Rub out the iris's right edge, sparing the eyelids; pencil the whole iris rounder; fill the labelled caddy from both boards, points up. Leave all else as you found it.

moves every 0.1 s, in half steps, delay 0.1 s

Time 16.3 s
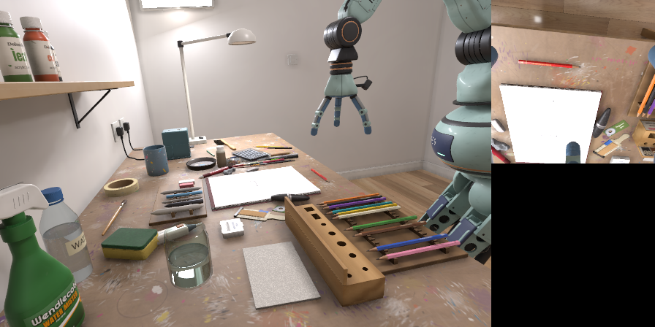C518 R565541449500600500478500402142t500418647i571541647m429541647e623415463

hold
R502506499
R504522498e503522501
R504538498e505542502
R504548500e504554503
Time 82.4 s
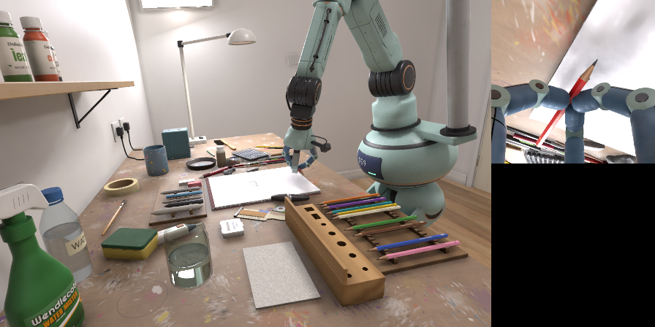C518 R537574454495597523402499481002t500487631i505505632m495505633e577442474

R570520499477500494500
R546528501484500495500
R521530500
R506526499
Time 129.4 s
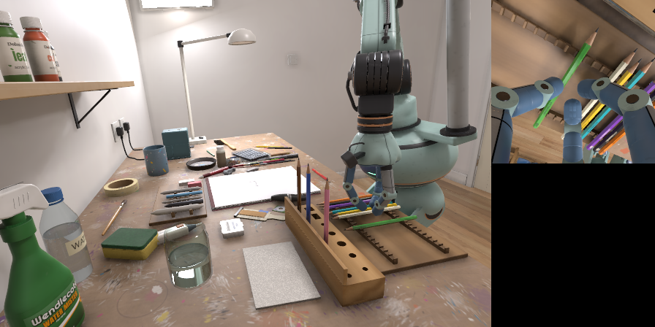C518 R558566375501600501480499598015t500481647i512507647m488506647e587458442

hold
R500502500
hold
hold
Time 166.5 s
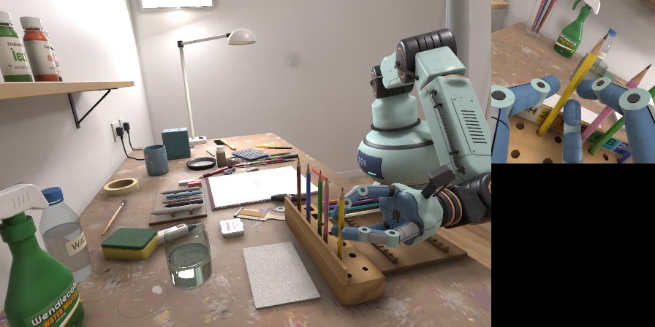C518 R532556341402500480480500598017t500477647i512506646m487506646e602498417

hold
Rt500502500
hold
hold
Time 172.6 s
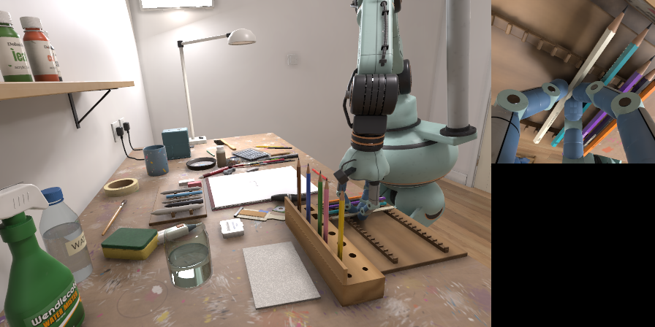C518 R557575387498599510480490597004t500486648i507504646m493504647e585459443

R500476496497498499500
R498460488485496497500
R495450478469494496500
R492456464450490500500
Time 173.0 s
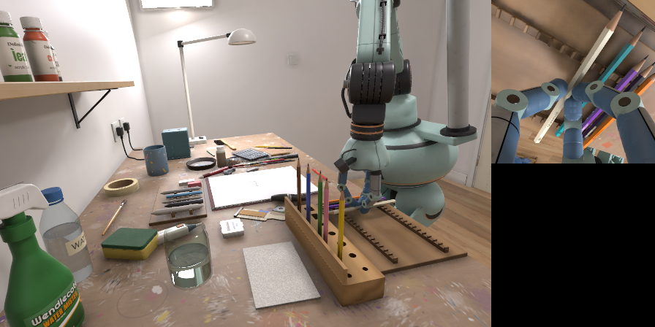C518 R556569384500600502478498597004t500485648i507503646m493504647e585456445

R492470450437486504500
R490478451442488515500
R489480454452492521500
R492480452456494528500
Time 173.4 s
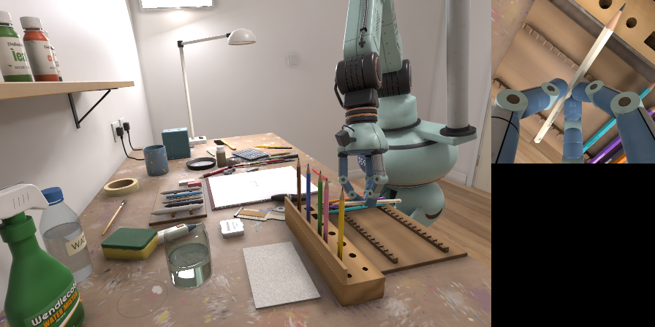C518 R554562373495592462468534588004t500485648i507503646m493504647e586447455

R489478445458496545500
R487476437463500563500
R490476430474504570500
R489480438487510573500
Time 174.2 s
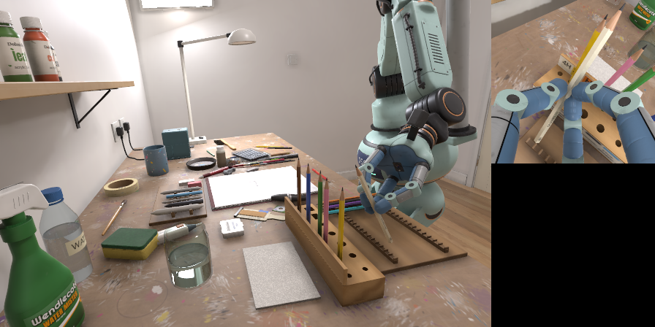C518 R547551347427541445446514583004t500485649i507503646m493504647e597456438

R494488446506548558500
R495490448500554547500
R489500458491550534500
R481508469485542524500
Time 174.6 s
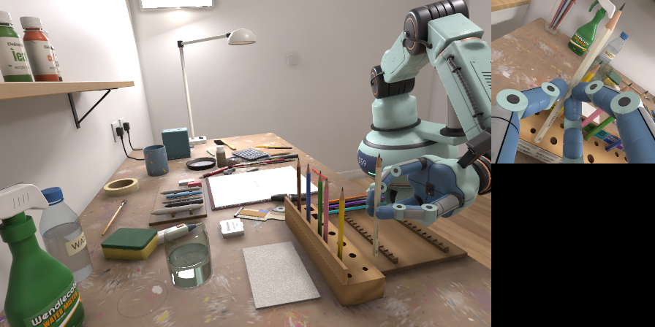C518 R543547337403509478478495597004t500485649i507503646m493504647e607483420

R477514483489524513500
R478516493495508507500
R486510499
hold
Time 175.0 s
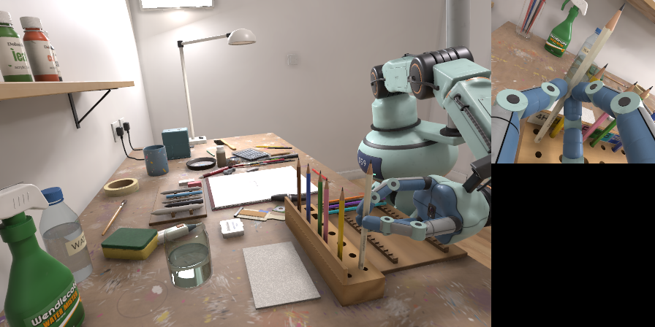C518 R538550334400500494494500600004t500485649i507503646m493504647e610507414

hold
hold
R497500499
R493502499497500499500
R490502498496500497500
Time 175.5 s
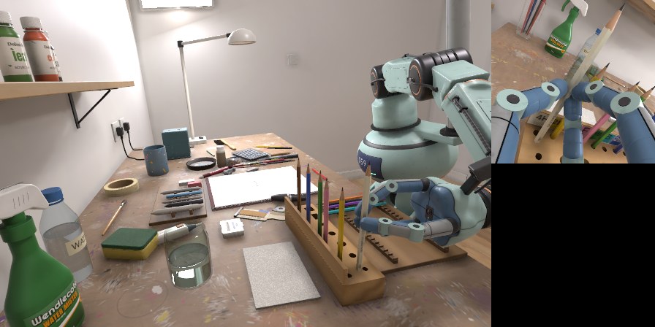C518 R538550334400500493493500600004t500485649i507503646m493504647e609508414

R490502498
R488502499499500498500
R489502501498500496500
R491502500
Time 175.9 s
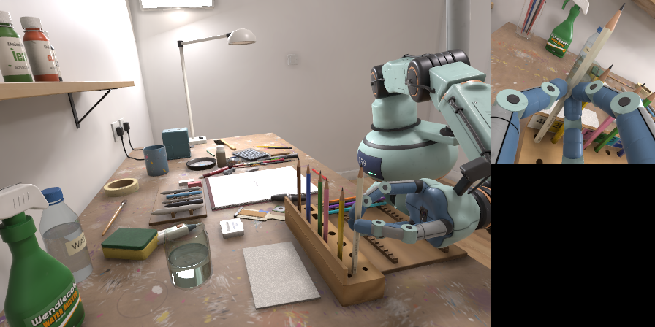C518 R536551334400501493493502600004t500485649i507503646m493504647e608509414

R493504499
R496506500
R497506499
R498506501
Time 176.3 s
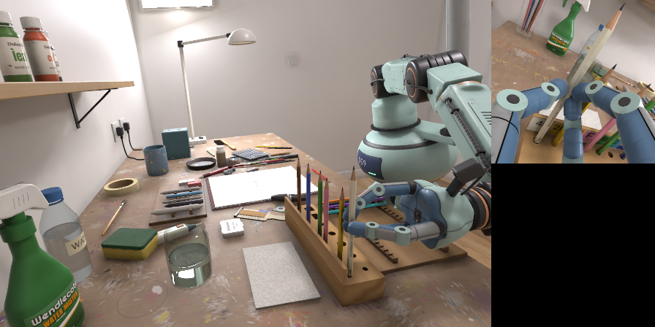C518 R534551334400502493493503600004t500485649i507503646m493504647e607509414

R498506501
R500500500
hold
hold
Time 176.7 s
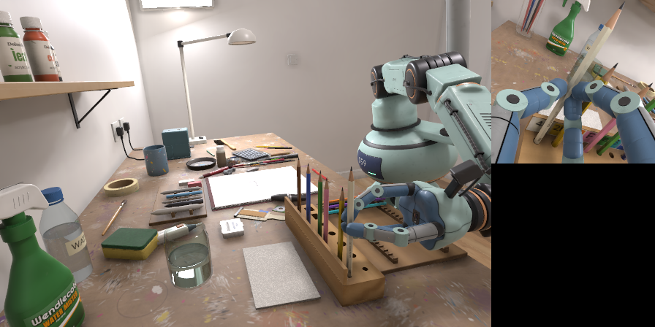C518 R534552334400502493493503600004t500485649i507503646m494503646e607510414

hold
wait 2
R505494502
R512490501
R519490501
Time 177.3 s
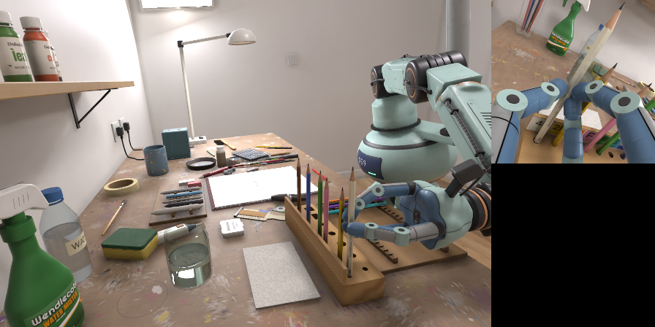C518 R534551334400502493493503600004t500485649i507503646m494503647e607509414

R519494501
R512496501
hold
hold
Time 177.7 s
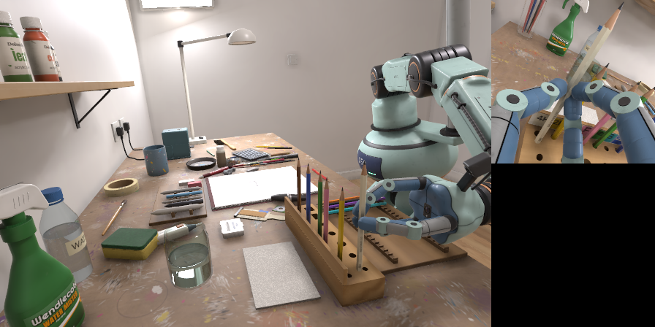C518 R538550335400502493493502600004t500485649i507503646m494503647e609506414

hold
R496500500498500501500
R491502500
R488504499499500498500
R490504498499500498500
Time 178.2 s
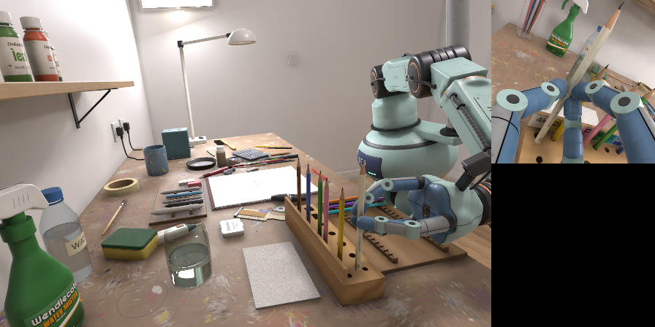C518 R537550335400502493493503600004t500485649i507503646m494503647e609507414

R490502498
R490502498497500499500
R493504499
R496506500500500500500
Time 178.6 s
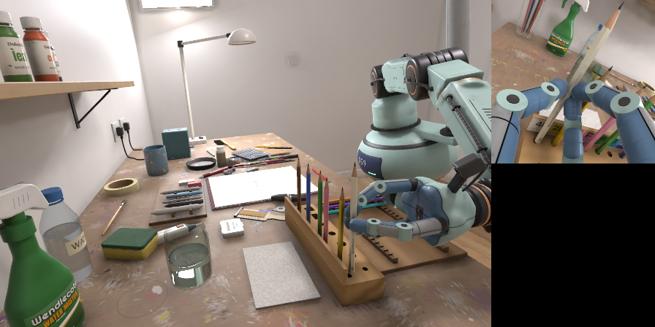C518 R534550334400503493494505600004t500485649i507503646m494503647e608508414

R496506500
R498506501
R498506501
R500506500
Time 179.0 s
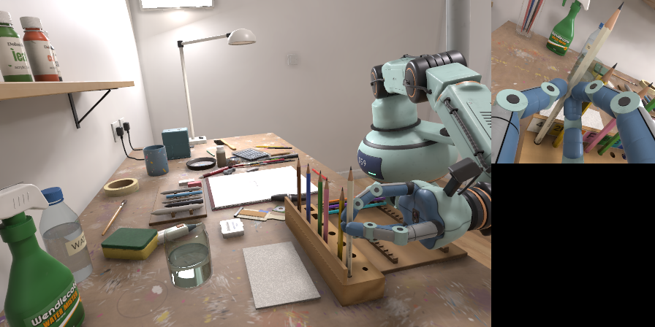C518 R534552334400503493494505600004t500485649i507503646m494503647e607509414

R500508500
R500510500
R500510500
R500510500
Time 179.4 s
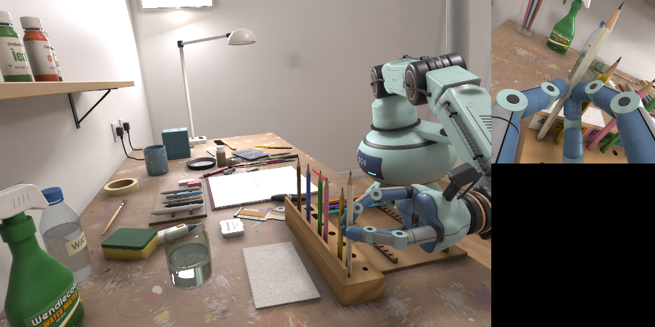C518 R534553334400503493494505600004t500485649i507503646m494503647e607511414

R500510500
R500510500
R500510500
R500510500
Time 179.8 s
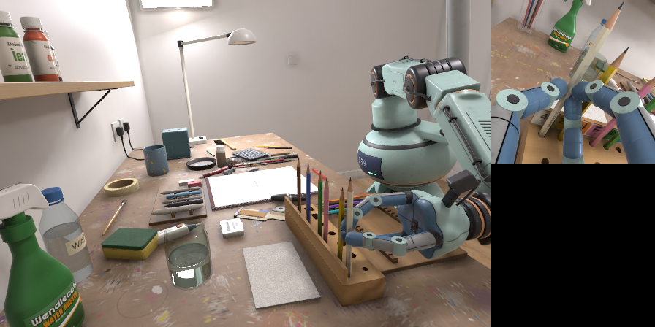C518 R534556334400503493494505600004t500485649i507503646m494503647e607513414

R500510500
R500510500
R500510500
R500508500
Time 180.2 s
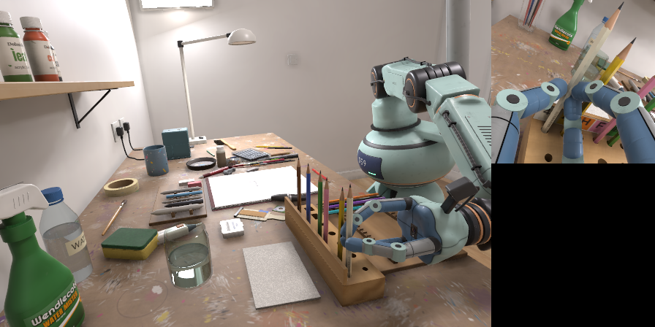C518 R534558334400503493494505600004t500485649i507503646m494503647e608516414

R500506500
hold
hold
Rt500504498i500498499m500498499
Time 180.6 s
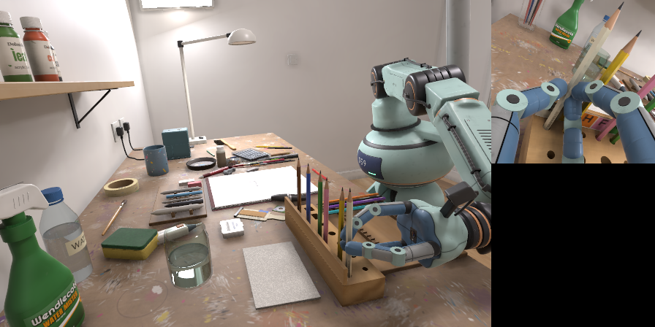C518 R534559334400503493494505600004t500485649i507503646m494503647e608517414

Rt500495499i504502500m496502500
Rm496502500
Rt500495499i504502500m496502500
Rt500494499i504502500m496502500
Rt500498500i502502500m498501500
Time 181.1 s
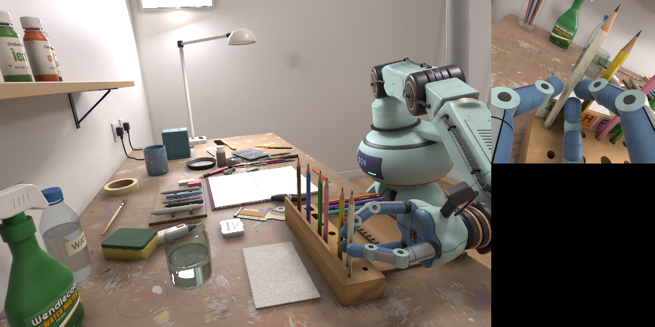C518 R534559334400503493494505600012t500480648i510505646m490505646e608517414

Rt500502499
hold
Ri499500500
Rt500501500
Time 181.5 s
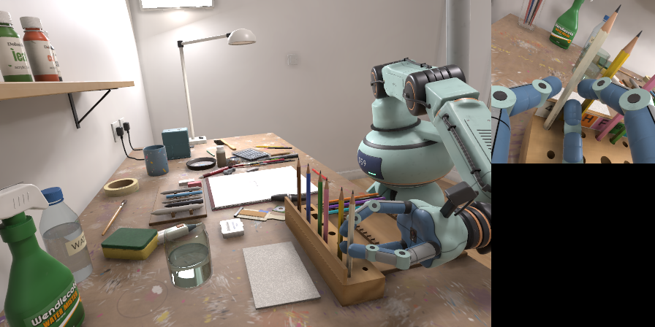C518 R534559334400503493494505600016t500479647i512506646m488506646e608517414

Rt500501500
hold
R501500502
R512498501
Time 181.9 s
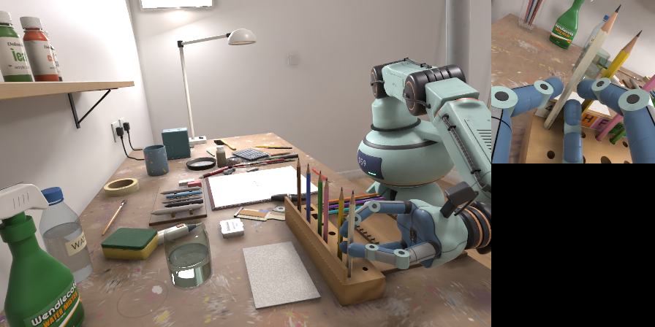C518 R534559334400503493494505600014t500481646i511506646m488506646e608517414

R524496503
R540496506504496498500
R550496509508488494500
R538496520512476489500
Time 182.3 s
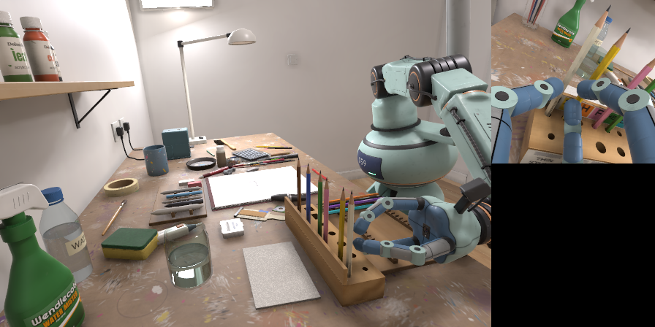C518 R540559335401504491491503600014t500481646i511506646m488506646e609512414

R519498531515464481500
R506500542510456468500
R505502552502452453500
R506504558494458442500
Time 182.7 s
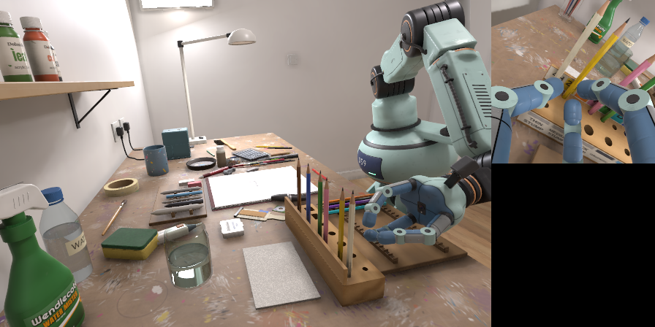C518 R545559342410523463462500592014t500481646i511506646m488506646e605484420

R508504562490464435500
R509504563492472430500
R509506563495478428500
R510504556499486435500
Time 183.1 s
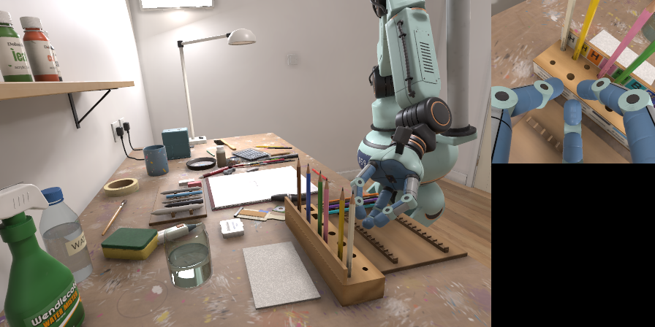C518 R548561355441556441447528580014t500481646i511506646m488506646e594457438

R508504550505492445500
R507504544509494450500
R507508555524498447500
R506510576539500441500
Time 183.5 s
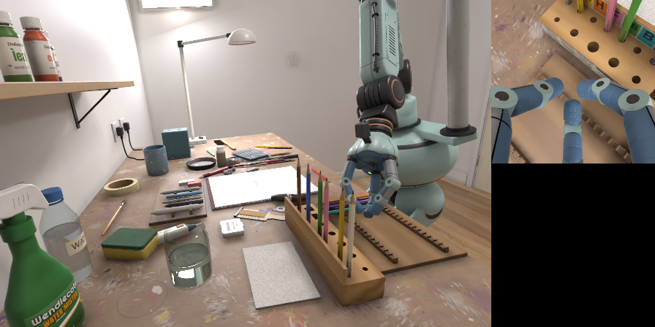C518 R552563366472577442458544579014t500481646i511506646m488506646e588448452

R511506571548504450500
R506508567556508465500
R503510562559510480500
R502510555559510491500
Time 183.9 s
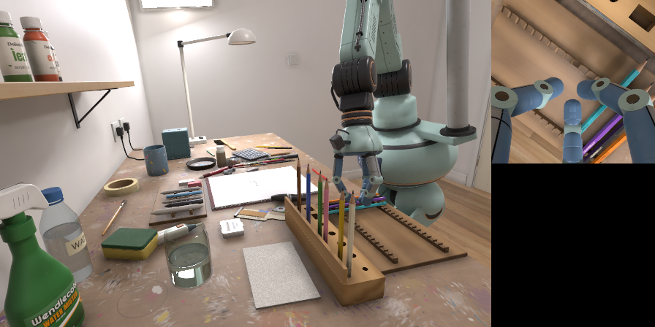C518 R555565383499597475474524593014t500481646i511506646m488506646e585446456

R502508546554510499500
R500504530538508503500
R500502516522504504500
R498502505511502503500
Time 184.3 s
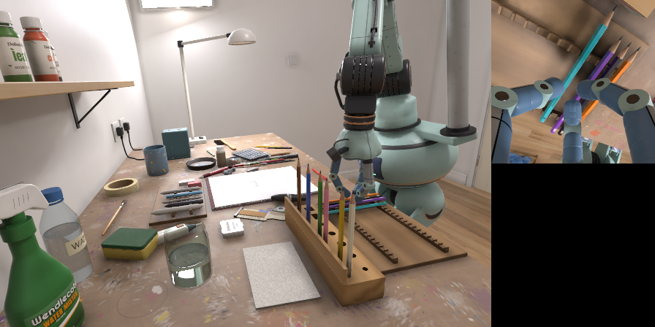C518 R555567392499600507480493598014t500481646i511506646m488506646e585451450

hold
hold
hold
R500510500
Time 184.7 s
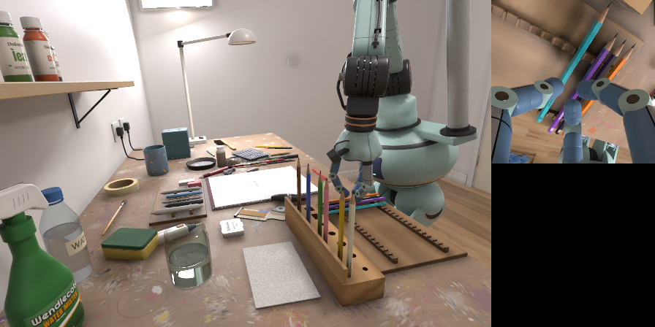C518 R555567393498599510481490598014t500481646i511506646m488506646e585452449

R502522499
R502530499
R500534500
R499528503
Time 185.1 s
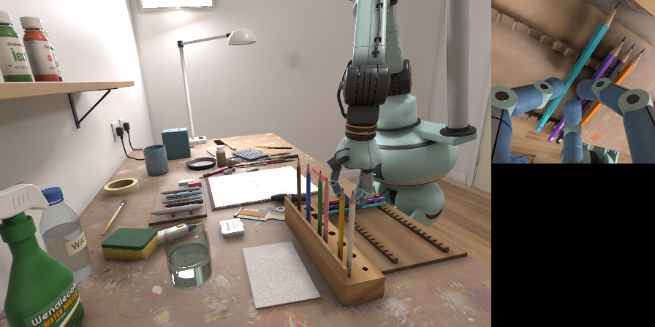C518 R555572393498599510481489598014t500481646i511506646m488506646e585454447

R500518500
hold
hold
hold
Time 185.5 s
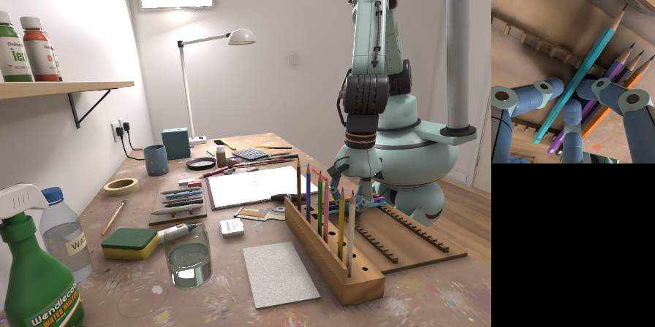C518 R555575393498599510481489598014t500481646i511506646m488506646e584457446

hold
Rt500506500i496498500m505498500
hold
Rt500507499i495498499m505498499
Rt500508499i495497499m506496498
Ri495496498m506495497
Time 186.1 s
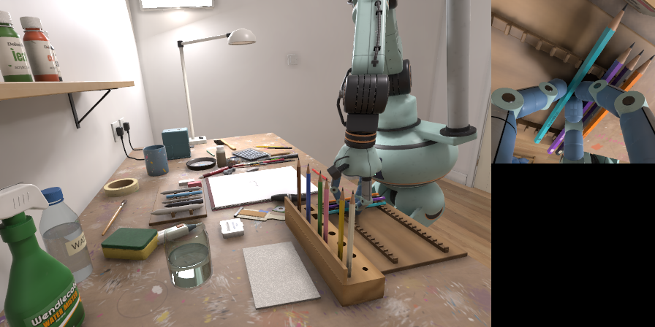C518 R555575393498599510481490598008t500485647i508506647m492506647e584456446

Rt500507499i496495498m506494497
Rt500509498i495493497m506492496
Rt500509497i494492496m506491495
Ri494492495m505491495
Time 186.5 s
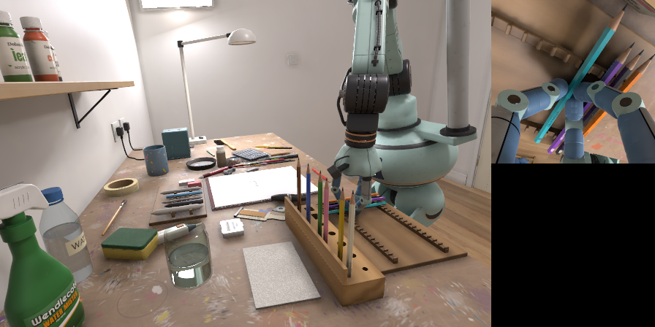C518 R555575393498599510481490598004t500486649i507505647m494505647e584456446

hold
R500502500
hold
R500500500
R500492500499498498500
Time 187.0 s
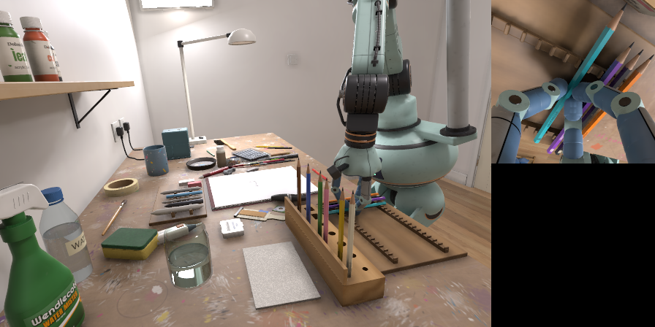C518 R555575393498599510481490598004t500485649i507504646m494504646e584456446

R501480497497498499500
R497460495488500499500
R493450490474498498500
R487458484455498501500
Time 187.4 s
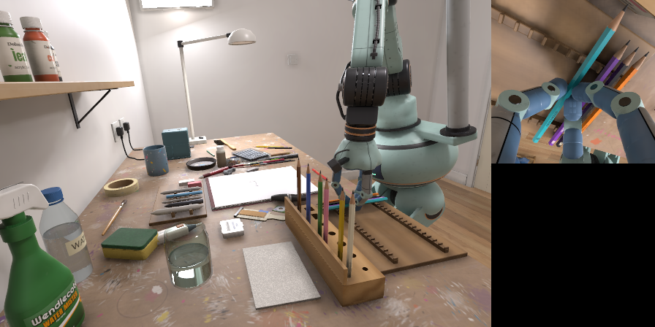C518 R555570392499600506480494598004t500485649i507504646m493503646e585453449

R486470478445498507500
R484476474445498516500
R483478473448498521500
R480476472451502535500
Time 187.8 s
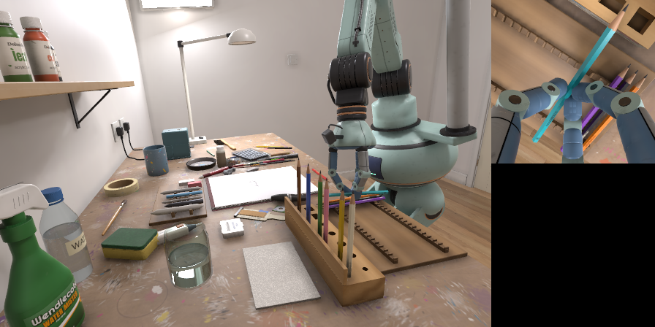C518 R552563386494595470477528593004t500485649i506503646m493503646e586443460

R475474470455506551500
R478472464463506563500
R478474464476508574500
R476478468490514580500
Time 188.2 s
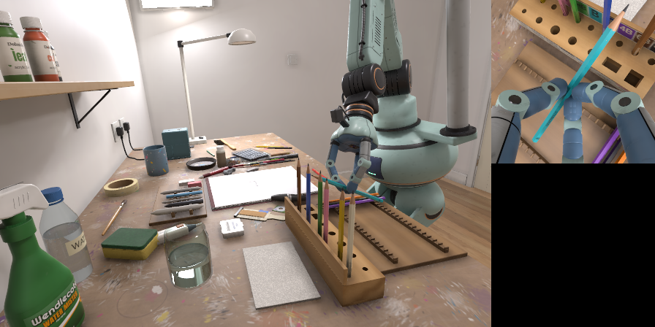C518 R547556378463573442465547581004t500485649i506503646m493503646e589441461

R479480468500520581500
R480480467507526580500
R482482466509532577500
R480490467510536570500
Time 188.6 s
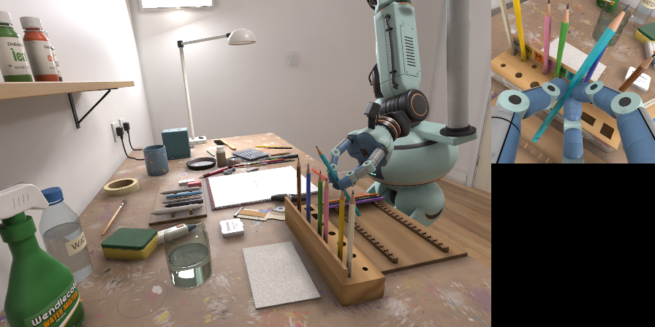C518 R540550372423537449454523586004t500485649i506503646m493503646e593451445

R477500469509536559500
R474508477503526539500
R475516486500512518500
R482514492499504507500
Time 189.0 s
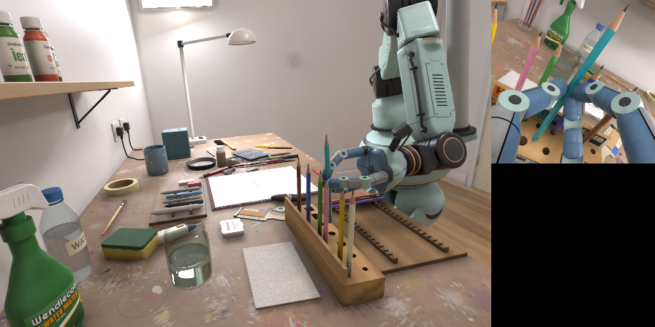C518 R534548366404503471471502596004t500485649i506503646m493503646e596472428

hold
R499502498
hold
hold
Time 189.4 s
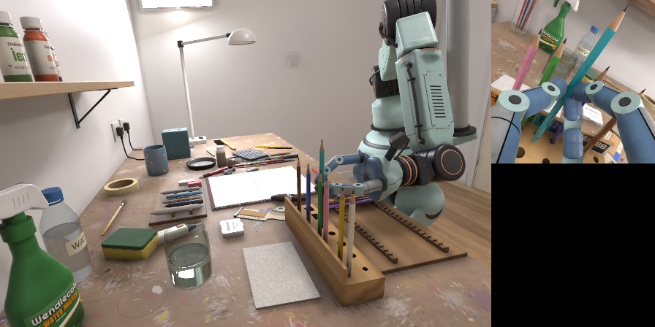C518 R532550365404500473473501596004t500485649i506503646m493503646e595476426

R497502499
R493502499502500499500
R490502498
R489504497502500499500
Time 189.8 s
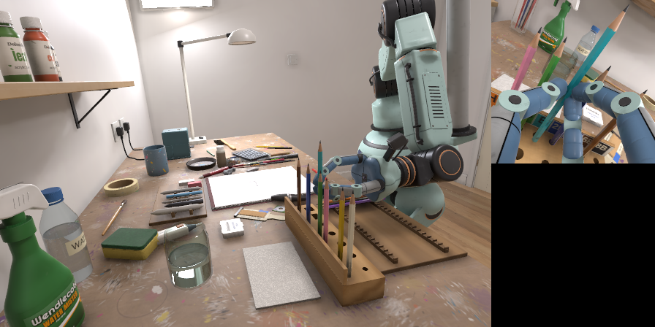C518 R530550365404500473473501596004t500485649i506503646m493503646e595476427

R491504496
R492504498502500499500
R493504499
R493506499
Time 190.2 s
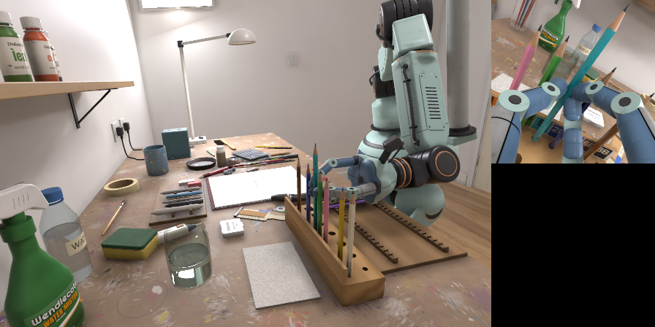C518 R528551364404501473473500596004t500485649i506503646m493503646e594477427

R496506500
R498504501
R498504501
R498506501
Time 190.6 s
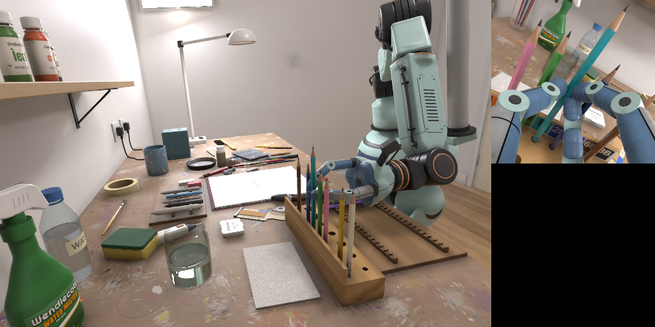C518 R528552364404501473473500596004t500485649i506503646m493503646e593478426

R500510500
R500510500
R500510500
R500510500
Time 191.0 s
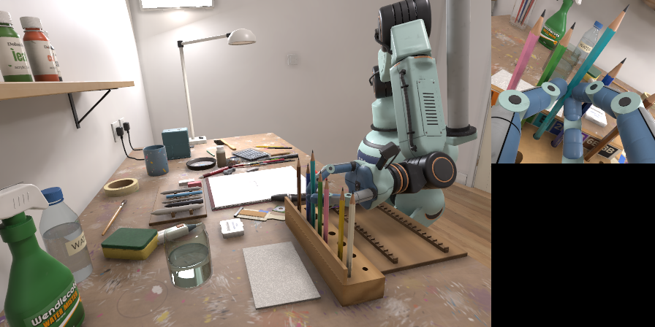C518 R527554364404501473473500596004t500485649i506503646m493503646e593479426

R500510500
R500510500
R500510500
R502510499
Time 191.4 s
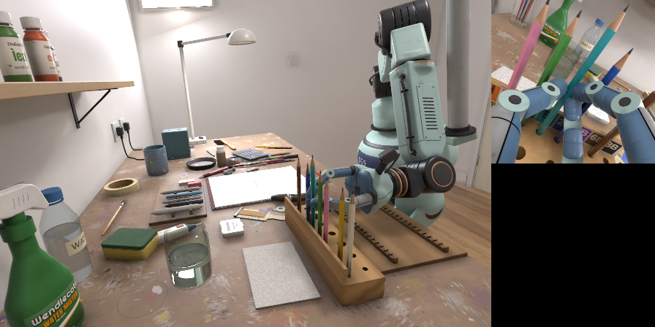C518 R527556364404501473473500596004t500485649i506503646m493503646e593481425

R502510499
R500510500
R500510500
R500510500
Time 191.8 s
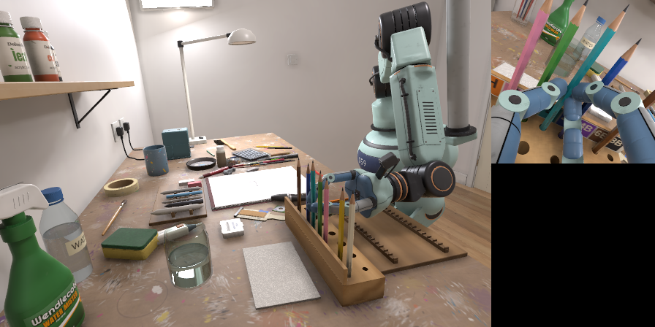C518 R528559364404501473473500596004t500485649i506503646m493503646e593483425

hold
hold
hold
Rt500495499i504502500m496502500
hold
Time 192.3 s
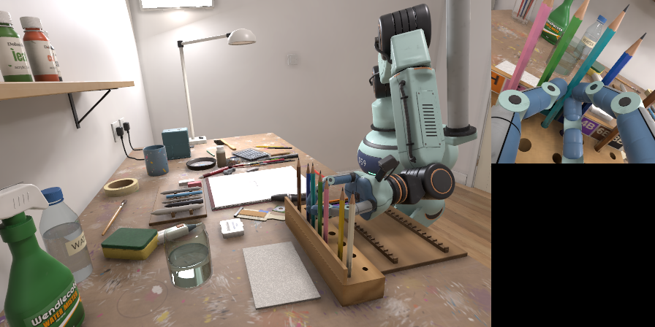C518 R528560364404501473473500596004t500485649i506503646m493503646e592484424

Rt500495499i504502500m496502500
Rt500495499i504503500m496503500
Rt500497499
Rt500500499i501501501m499501501
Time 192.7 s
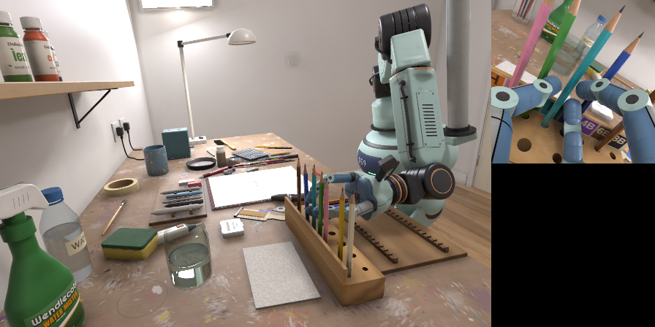C518 R528560364404501473473500596015t500478648i511506646m489506646e592484424

Rt500502500
Rt500502500
hold
Rt500501499
Rt500501499
hold
R503500501
